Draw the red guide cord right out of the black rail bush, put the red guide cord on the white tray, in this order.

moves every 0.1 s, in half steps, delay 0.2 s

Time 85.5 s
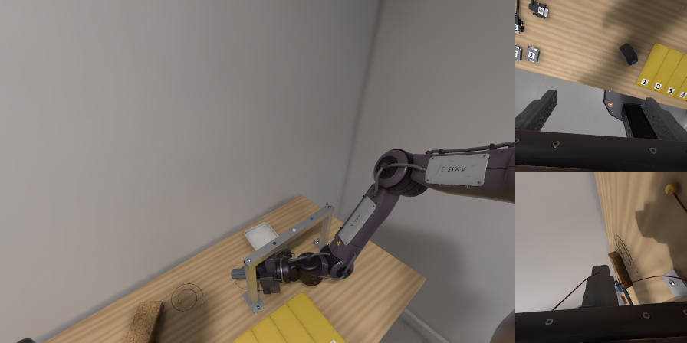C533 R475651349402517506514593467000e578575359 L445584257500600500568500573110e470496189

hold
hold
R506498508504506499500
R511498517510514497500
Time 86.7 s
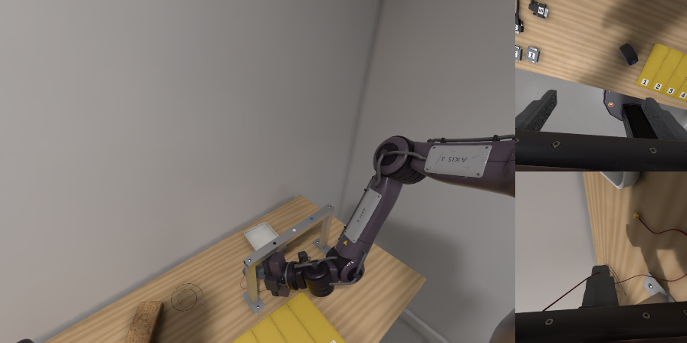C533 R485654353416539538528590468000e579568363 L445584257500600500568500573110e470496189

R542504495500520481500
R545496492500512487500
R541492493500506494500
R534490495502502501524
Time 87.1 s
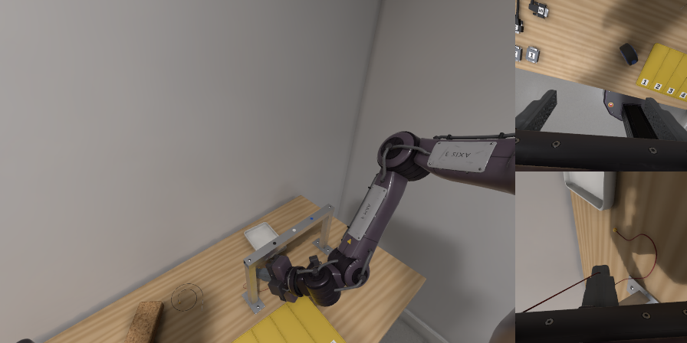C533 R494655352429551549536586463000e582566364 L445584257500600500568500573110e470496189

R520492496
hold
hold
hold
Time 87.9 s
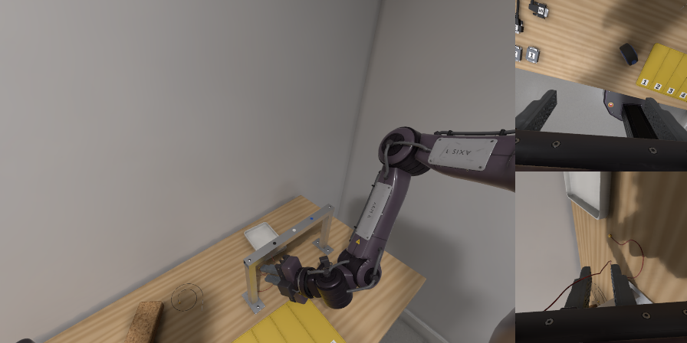C533 R498654351430550550535586464024e581564365 L445584257500600500568500573110e470496189

R511492493492506506500
R522484486486510510500
R530480481481514512500
R532480481478516516500
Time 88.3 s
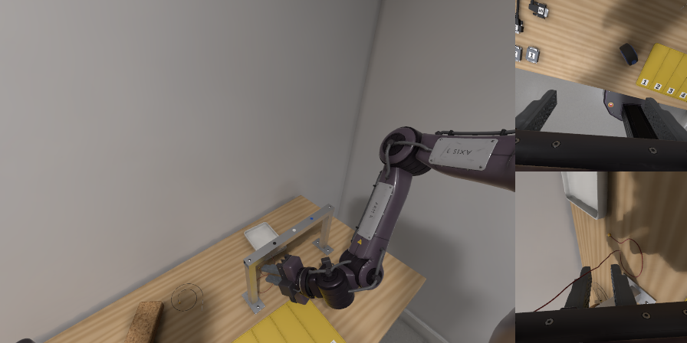C533 R501652349430551550529585455024e583564365 L445584257500600500568500573110e470496189

R529482485477516517500
R527484490477518517500
R525488496477518517500
R522490499479516518500
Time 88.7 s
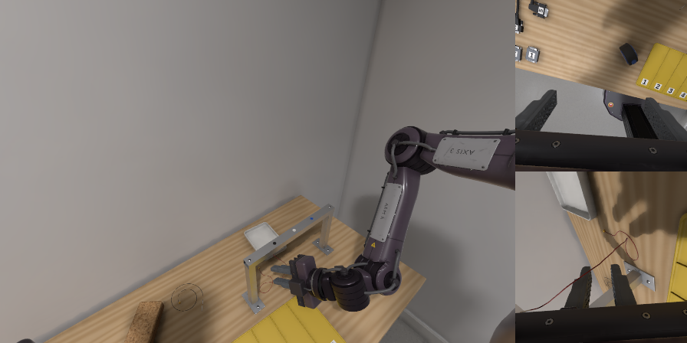C533 R507648346430551550511577437024e586565366 L445584257500600500568500573110e470496189

R519490500482514515500
R517492500483512511500
R511496499491506507500e506498502
R506498500497502503500
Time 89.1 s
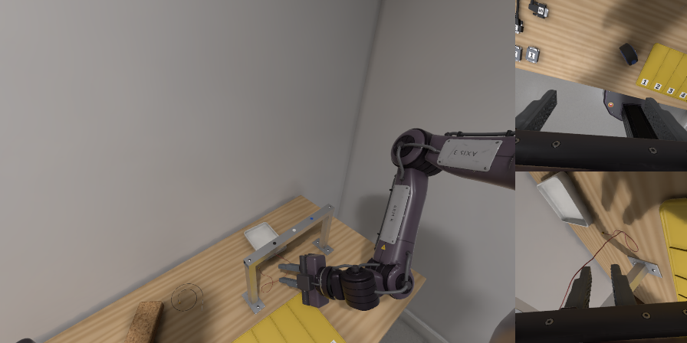C533 R510646346430551550498569427024e591566366 L445584257500600500568500573110e470496189

hold
hold
hold
hold
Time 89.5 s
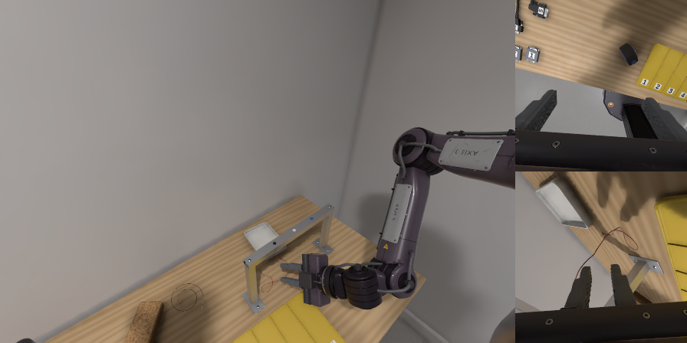C533 R510646346430551550496568426024e591566367 L445584257500600500568500573110e470496189

R501498496
hold
hold
hold
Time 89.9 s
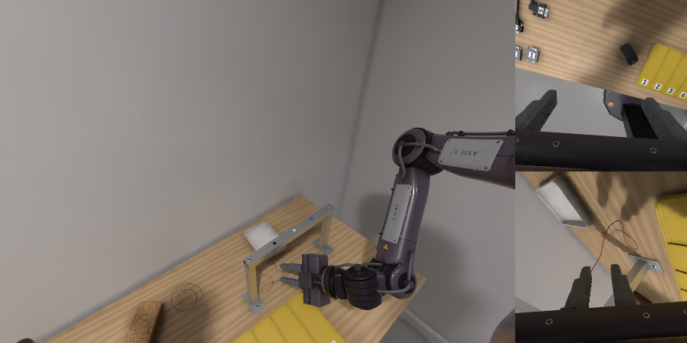C533 R510646346430551550496568426024e590566366 L445584257500600500568500573110e470496189

hold
hold
hold
hold
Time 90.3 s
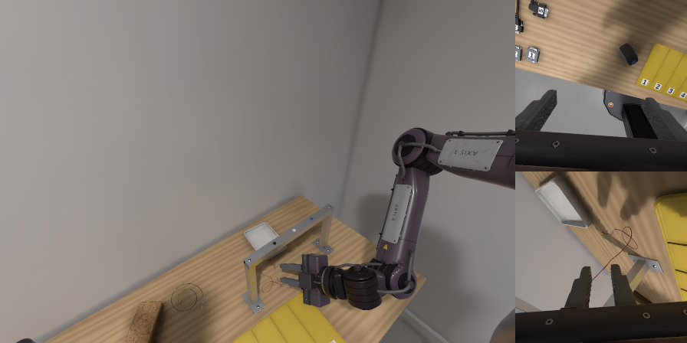C533 R510646346430551550496568426024e590566366 L445584257500600500568500573110e470496189

hold
hold
hold
hold
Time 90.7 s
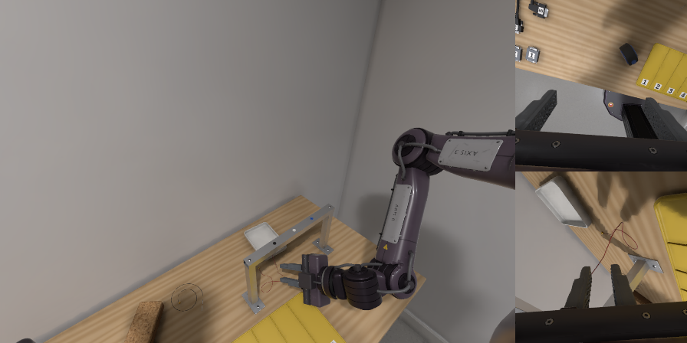C533 R510646346430551550496568426024e590566366 L445584257500600500568500573110e470496189

hold
hold
hold
hold
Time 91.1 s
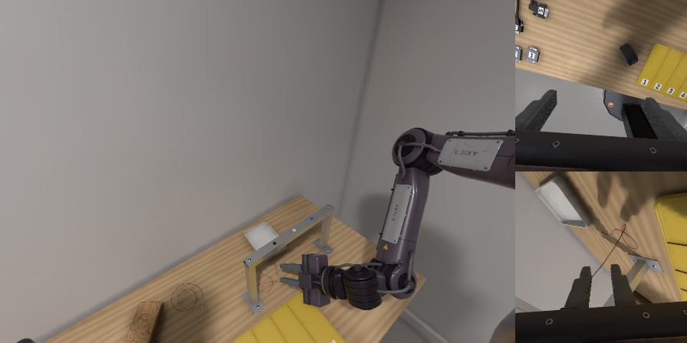C533 R510646346430551550496568426024e590566366 L445584257500600500568500573110e470496189

hold
hold
hold
R503498497469522523500
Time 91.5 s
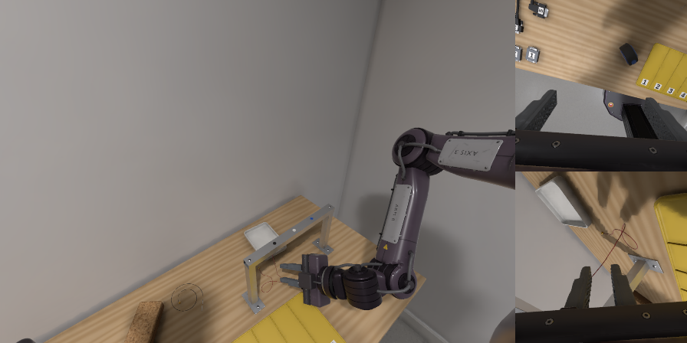C533 R510646346430551550496568426024e590566366 L445584257500600500568500573110e470496189

R503498497437546546500e559544489
R503500497427552551500e574554481
R504500499427552553500
R504498501429552554500
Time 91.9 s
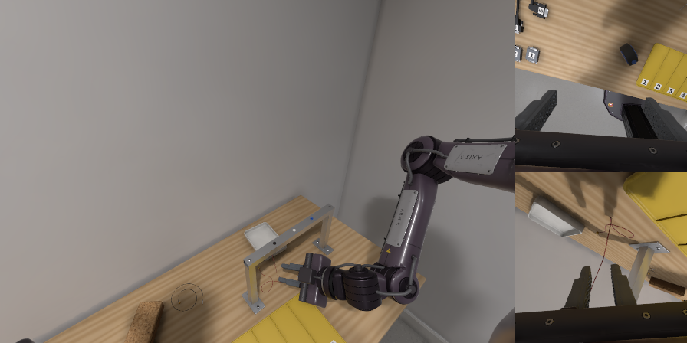C533 R510646346430551550454522414024e601574364 L445584257500600500568500573110e470496189

R500498500427552553500
R501498498427552553500
R503498499427554553500
R503498499427552553500
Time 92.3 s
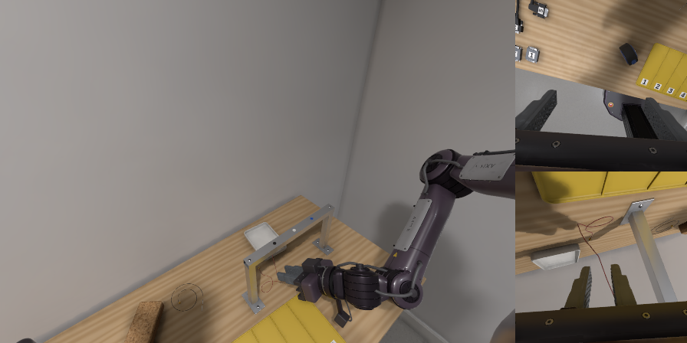C533 R510646346430550550429455446024e609580360 L445584257500600500568500573110e470496189

R503500499427552553500
R503500499427552553500
R503498499427552551500e518514485
R503498499427552551500
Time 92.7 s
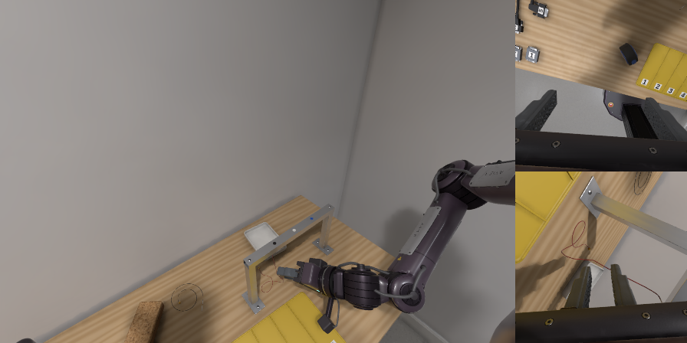C533 R510646346430550550443418503024e616584356 L445584257500600500568500573110e470496189

R503498499427554553500
R503500499427552553500e517514482
R501498498427552553500
R502500501427552553500
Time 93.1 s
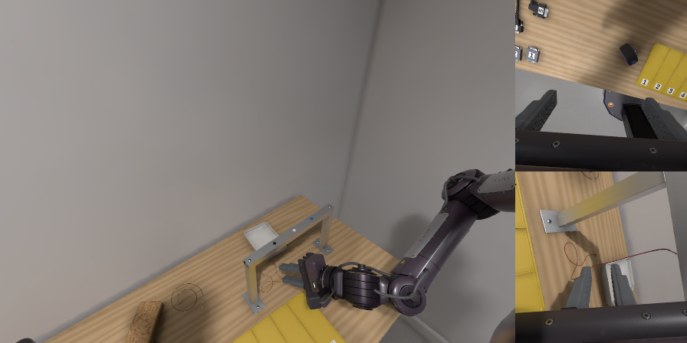C533 R510646346430550550492424565024e620588352 L445584257500600500568500573110e470496189

R503500499427552553500
R503498499427552551500e515512480
R503496499432548549500
R507490498462524537500
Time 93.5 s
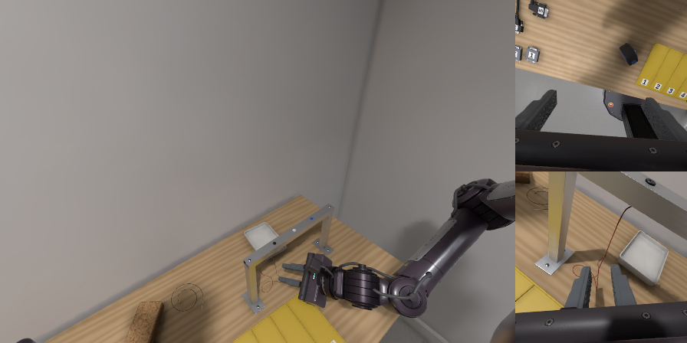C533 R510646346430550550550485585024e624591347 L445584257500600500568500573110e470496189

R513482498493500525500
R517476500507488522500
R520474498513484524500
R520472496512484525500
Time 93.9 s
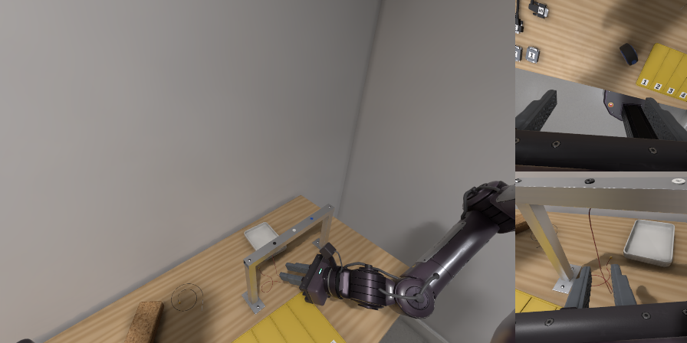C533 R512643346422541548553502585024e629589346 L445584257500600500568500573110e470495189

R522470497512484525500
R522470497514482526500
R522472497512484525500
R522472497512484525500
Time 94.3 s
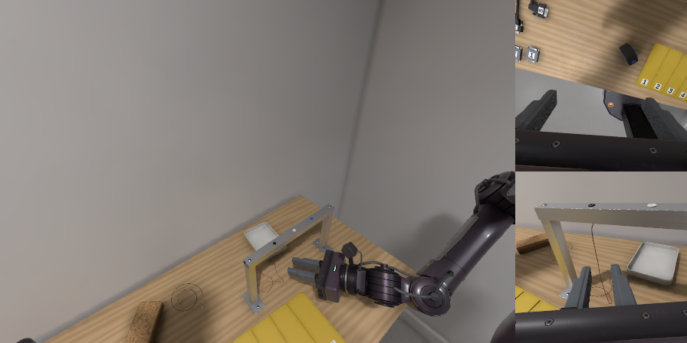C533 R517636345411520540541502591024e635584348 L445584257500600500568500573110e470495189

R520470496512484525500
R520474496511486523500
R516478497509488518500e498496506
R510488497505494510500
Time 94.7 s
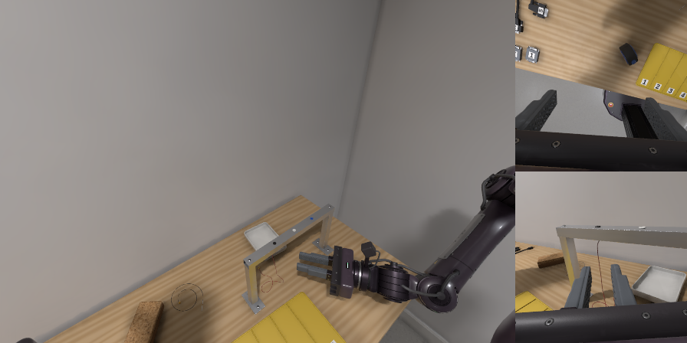C533 R522630345404498529529500596024e638582348 L445584258500600500568500573110e470495189

hold
hold
hold
hold
hold
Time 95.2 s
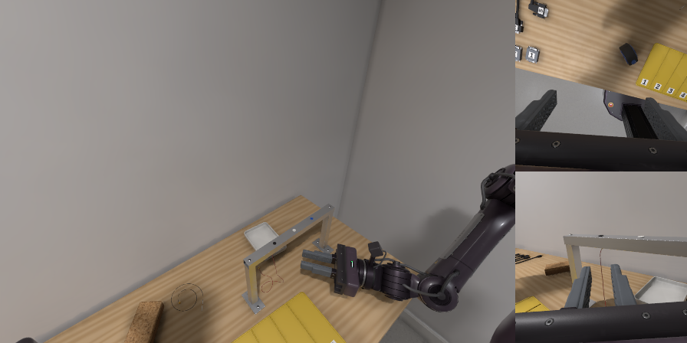C533 R522629345404495527527500596024e637581349 L445584257500600500568500573110e470496189

R502498501
hold
R500498500
R500500500
hold
R500498500
R490498503502496501500
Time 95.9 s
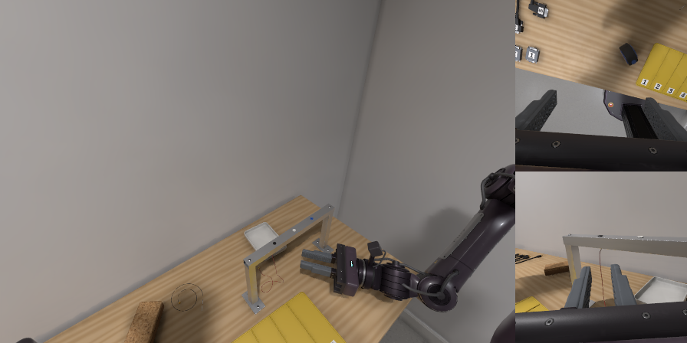C533 R522629345404495527527500596024e637581349 L445584257500600500568500573110e470496189

R478500507501494503500
R468502512501492503500
R461502514501492503500
R462500512499492504500
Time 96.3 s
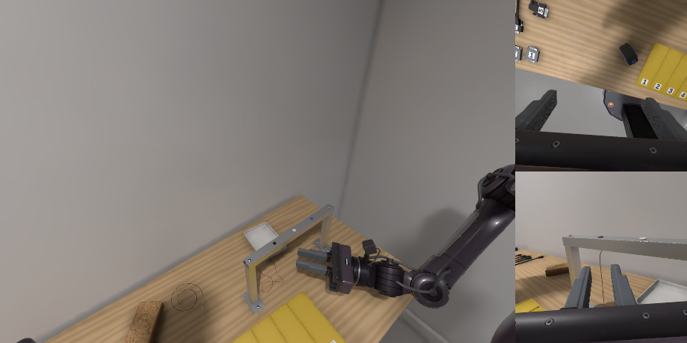C533 R517629347403493523523499597024e635582350 L445584257500600500568500573110e470496189

R466500512499494502500
R474500508502496501500
R481500506502498501497
R482500502
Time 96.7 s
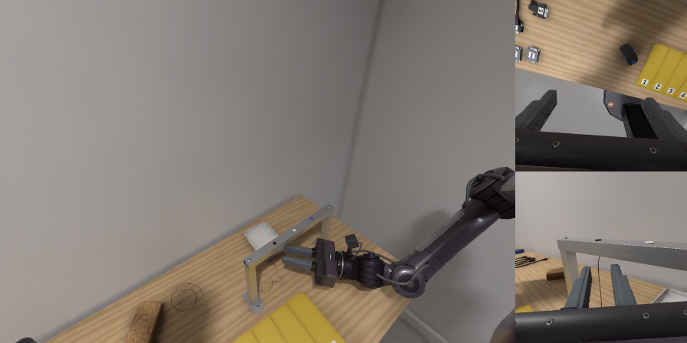C533 R509630350402491519519499598024e630585350 L445584258500600500568500573110e470496189

R483498500500500500496
R484498503
R486500504
hold
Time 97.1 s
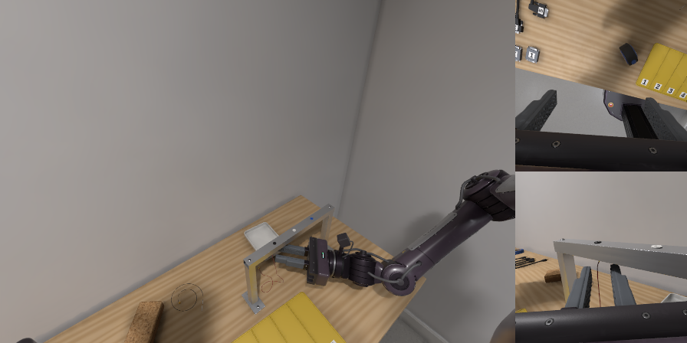C533 R505630350402491519519499598020e628586350 L445584257500600500568500573110e470496189

R499498497
hold
R503498499
hold
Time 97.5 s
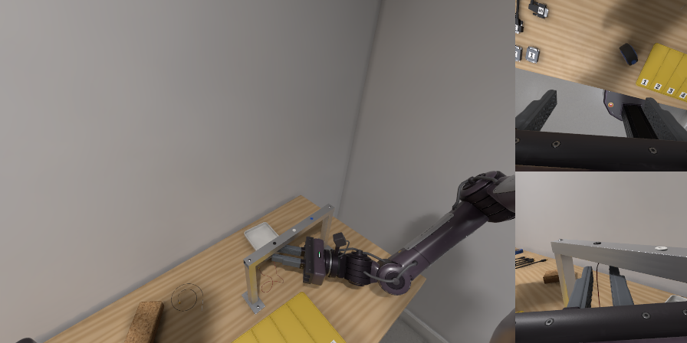C533 R504630350402491518519499598020e627587350 L445584257500600500568500573110e470496189

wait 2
R500496500500500500497
R498492499500500500494
R496490499
R498490499
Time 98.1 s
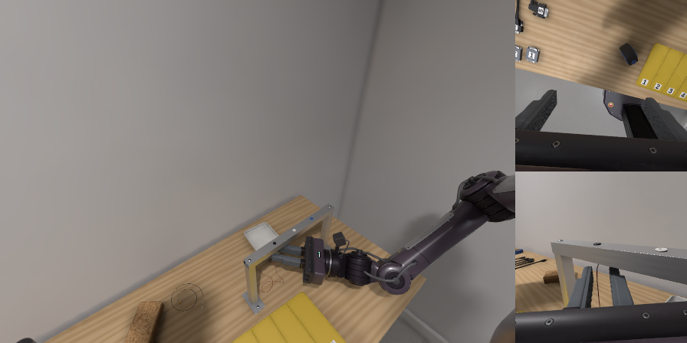C533 R503629351402491518519499598020e627586350 L445584257500600500568500573110e470496189

R500494500
hold
R501498498500500500486
hold
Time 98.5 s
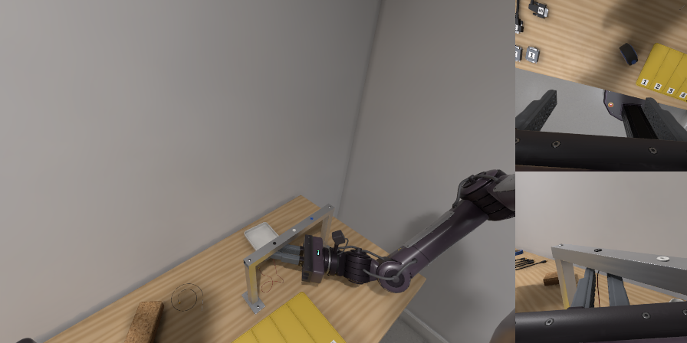C533 R503628351402491518519499598007e627586351 L445584257500600500568500573110e470496189

hold
hold
hold
hold
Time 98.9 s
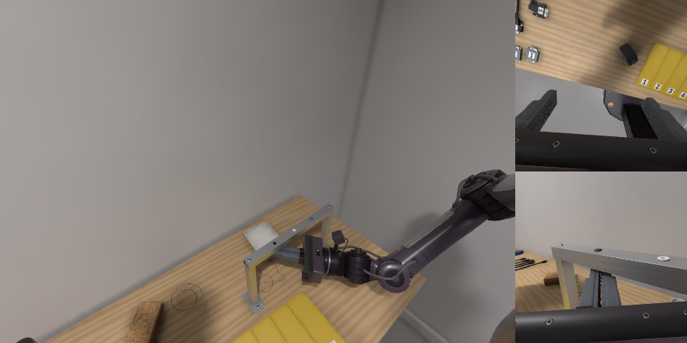C533 R503628351402492518518500598002e627586351 L445584258500600500568500573110e470496189

hold
hold
hold
hold
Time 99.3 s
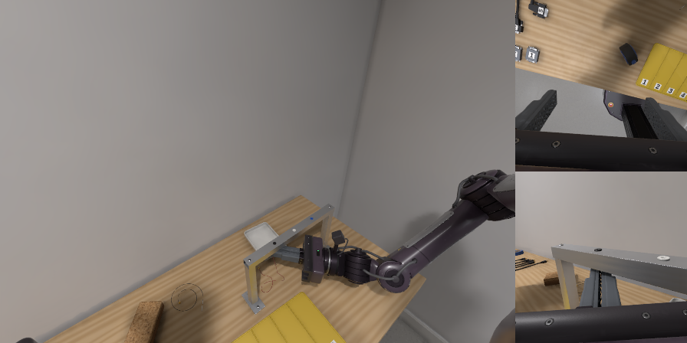C533 R503628351402492518518500598002e627586351 L445584258500600500568500573110e470496189

hold
hold
hold
hold
hold
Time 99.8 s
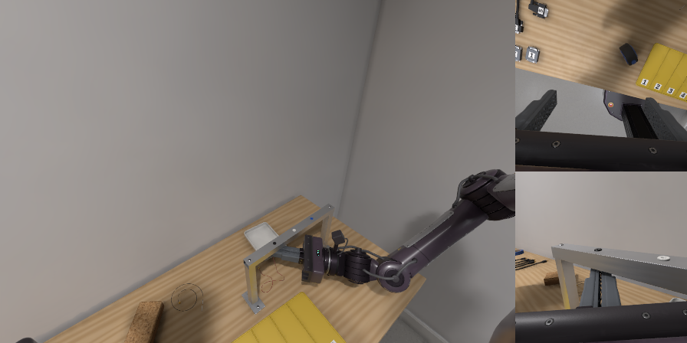C533 R503628351402492518518500598001e627586351 L445584258500600500568500573110e470496189

hold
hold
hold
hold
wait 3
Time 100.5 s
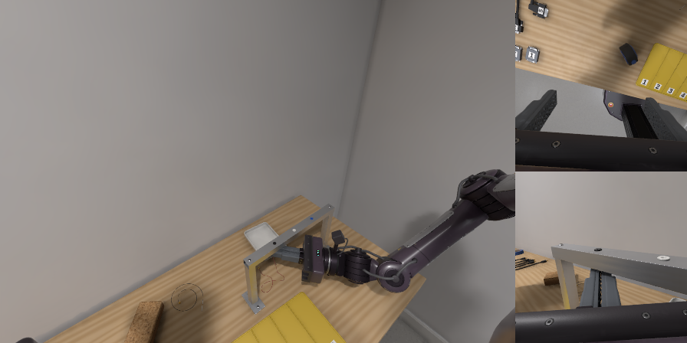C533 R503628351402492518518500598001e627586351 L445584258500600500568500573110e470496189

hold
R501498498
R498500499
R496502499
hold
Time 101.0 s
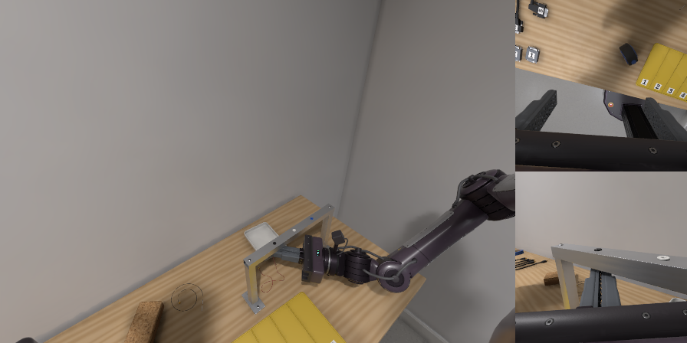C533 R503628351402491518518500598001e627586351 L445584258500600500568500573110e470496189

R494504498500500500500
R492506497
hold
hold
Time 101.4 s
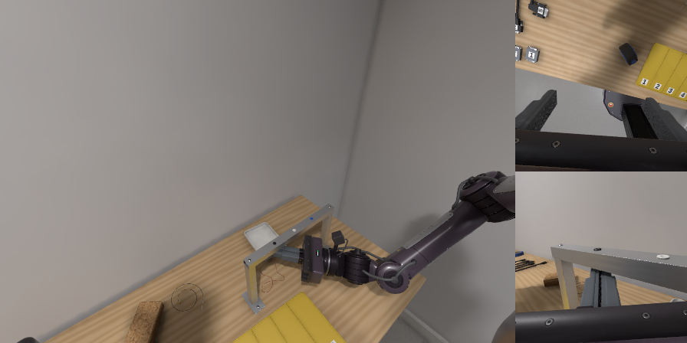C533 R503628351402490519519500598000e626587350 L445584258500600500568500573110e470496189

hold
R492506493
R492508493
R490508492
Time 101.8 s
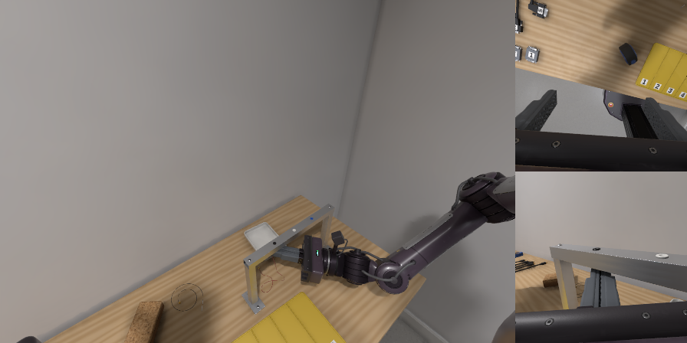C533 R503628351402490519519500598000e626587350 L445584258500600500568500573110e470496189

R488510492
R488510492
R488510492
Re488500504
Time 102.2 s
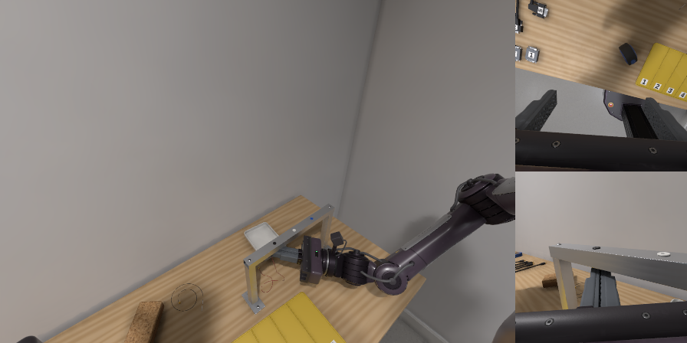C533 R502629351402489519519500598000e626588350 L445584258500600500568500573110e470496189

hold
hold
hold
hold
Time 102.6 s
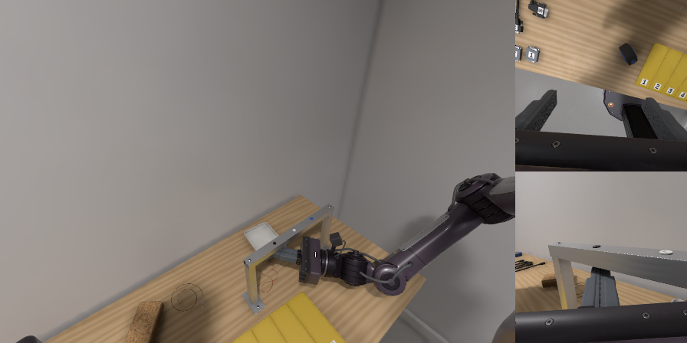C533 R501630350402490519519500598000e624588350 L445584258500600500568500574110e470496189

hold
hold
hold
hold
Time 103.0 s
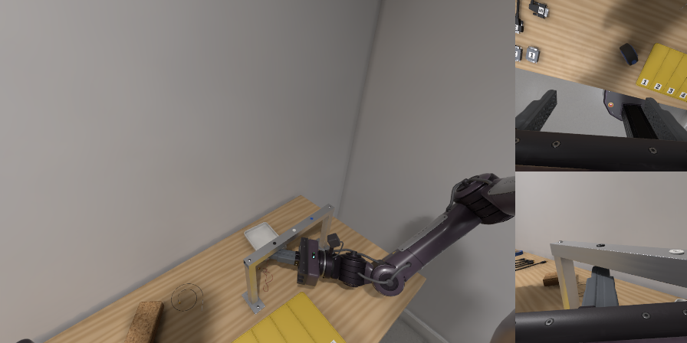C533 R500630350402491518519500598000e624588350 L445584257500600500568500574110e470496189

hold
hold
hold
hold
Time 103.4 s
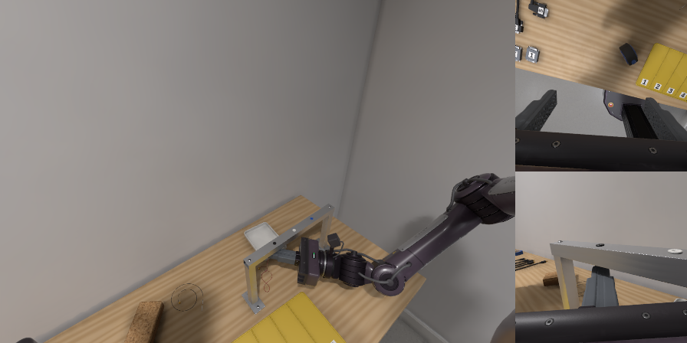C533 R500630350402491518519500598000e624588350 L445584257500600500568500573110e470496189

hold
hold
hold
hold
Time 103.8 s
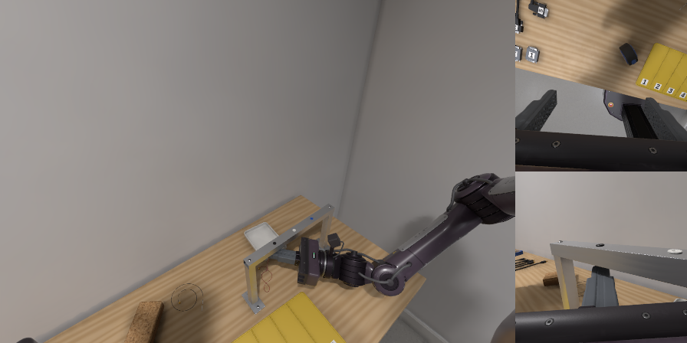C533 R500630350402491518519500598000e624588350 L445584258500600500568500573110e470496189

hold
hold
hold
hold
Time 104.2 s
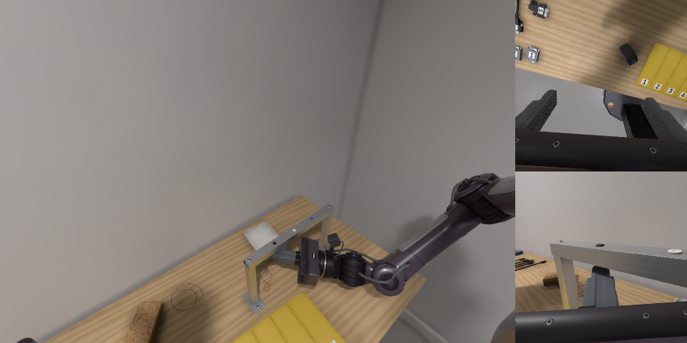C533 R500630350402491518519500598000e624588350 L445584258500600500568500573110e470496189

hold
hold
hold
hold
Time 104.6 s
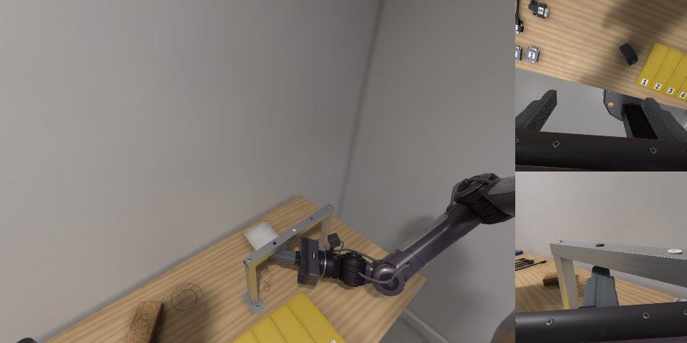C533 R500630350402491518519500598000e624588350 L445584257500600500568500573110e470496189

hold
hold
hold
hold
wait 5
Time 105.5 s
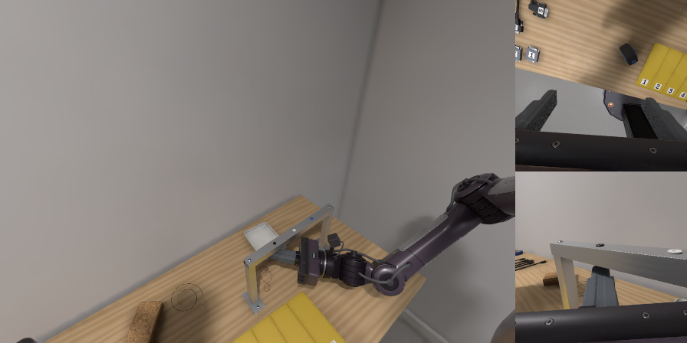C533 R500630350402491518519500598000e624588350 L445584257500600500568500573110e470496189

hold
hold
hold
hold
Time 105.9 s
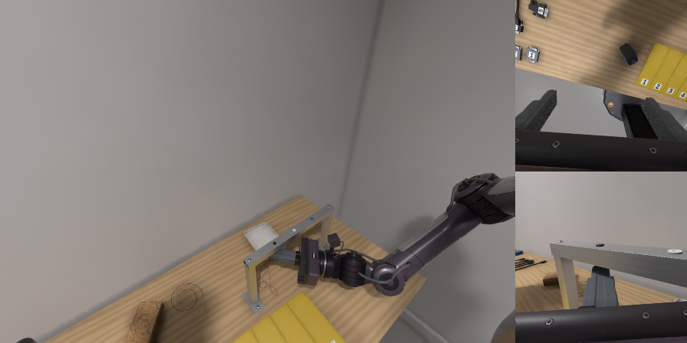C533 R500630350402491518519500598000e624588350 L445584257500600500568500573110e470496189

hold
hold
hold
hold
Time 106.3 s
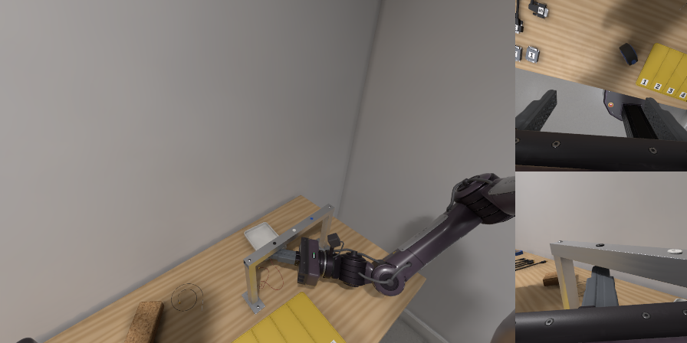C533 R500630350402491518519500598000e624588350 L445584257500600500568500573110e470496189

hold
hold
hold
hold
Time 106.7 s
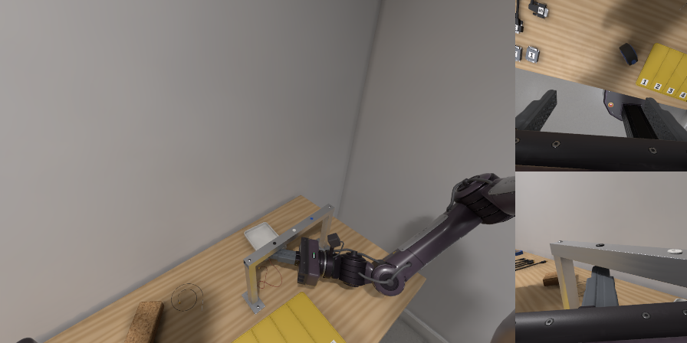C533 R500630350402491518519500598000e624588350 L445584257500600500568500573110e470496189

R501502498501500498516
hold
hold
hold
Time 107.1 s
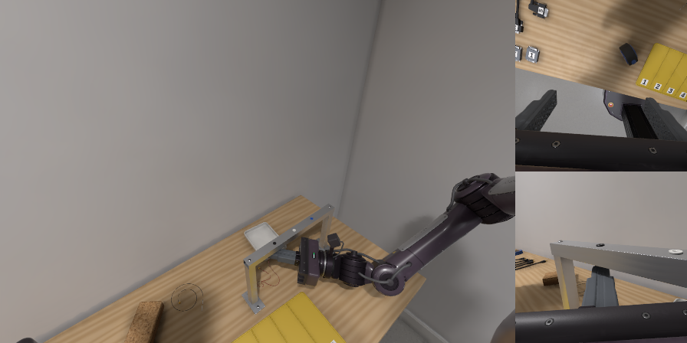C533 R500630350402491519519499598000e624588350 L445584257500600500568500573110e470496189

hold
hold
hold
hold
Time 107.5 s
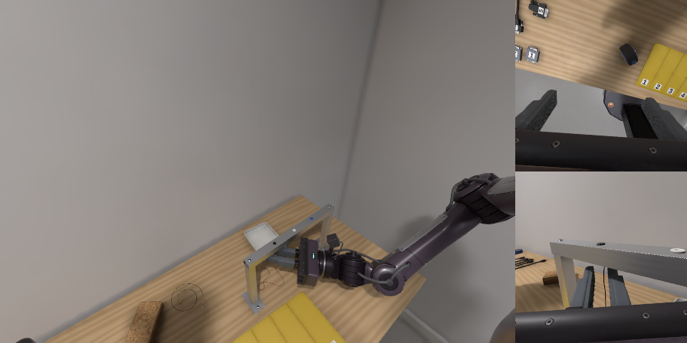C533 R500630350402491518519499598016e624588350 L445584257500600500568500573110e470496189

hold
hold
hold
hold
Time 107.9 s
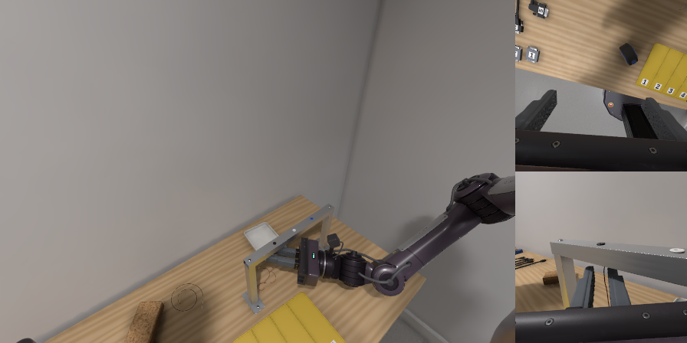C533 R500630350402491518519499598016e624588350 L445584257500600500568500573110e470496189

hold
hold
hold
hold
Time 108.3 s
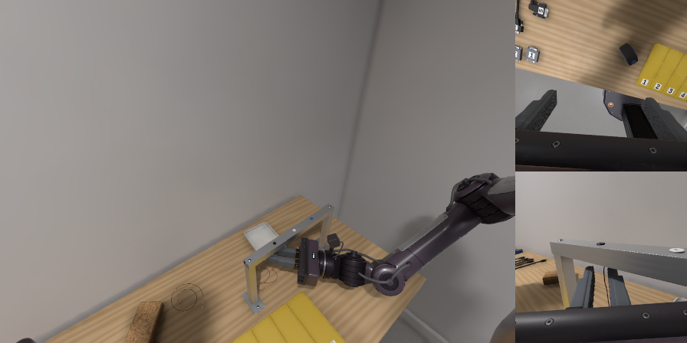C533 R500630350402491518519499598016e624588350 L445584257500600500568500573110e470496189

hold
hold
hold
hold
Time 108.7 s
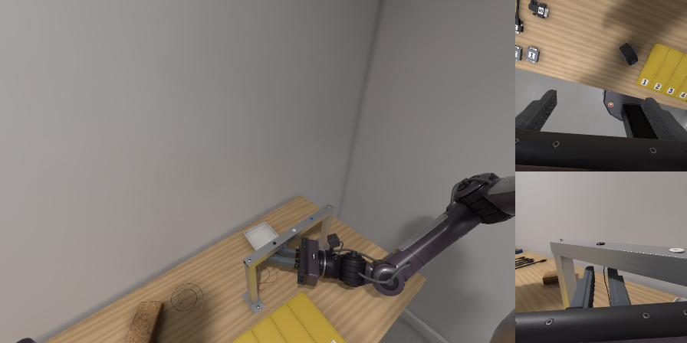C533 R500630350402491518519499598016e624588350 L445584257500600500568500573110e470496189

R508494501498500499500
R514490503497500497500
R516490503499500496500
R514490503499498496500
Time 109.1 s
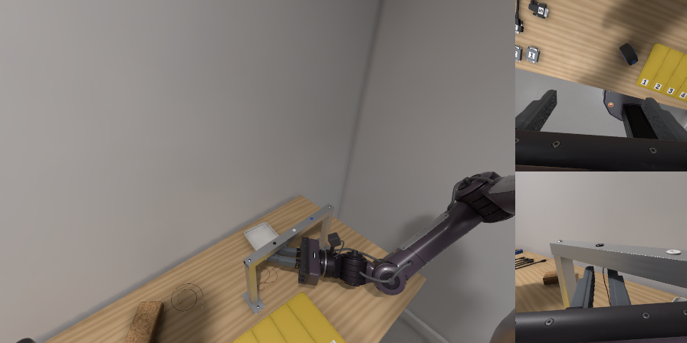C533 R502629351402493519519500598016e626586351 L445584257500600500568500573110e470496189

R508492501
R504494501
R502496501
hold
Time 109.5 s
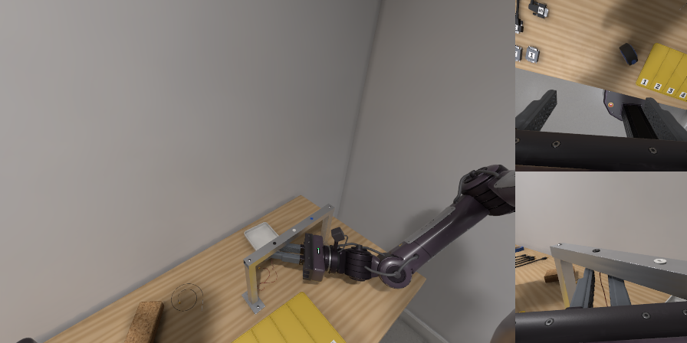C533 R503628351402495518518500598016e628584352 L445584257500600500568500573110e470496189

hold
R503498499500500500484
hold
hold
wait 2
